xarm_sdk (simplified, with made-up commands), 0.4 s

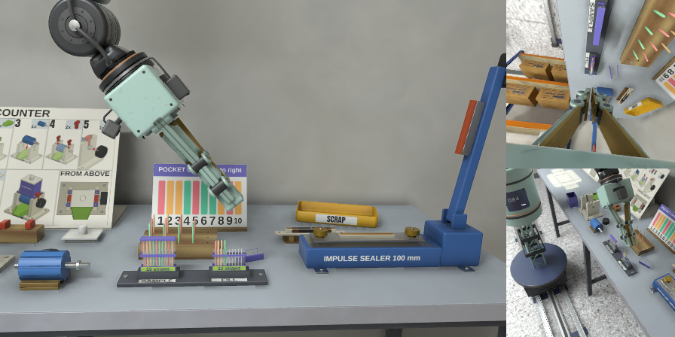R 727 358 151, 64 1 -77, 1 100 1, 4. Camera 698 -339 332, 10 98 -19, 100 -9 3
arm.set_servo_cartesian([727.0, 358.0, 150.9, 179.1, 40.0, 179.0])
arm.set_gripper_position(19)

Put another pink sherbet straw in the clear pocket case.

arm.set_servo_cartesian([690.3, 431.9, 130.8, 171.2, 39.6, 173.8])
arm.set_gripper_position(34)
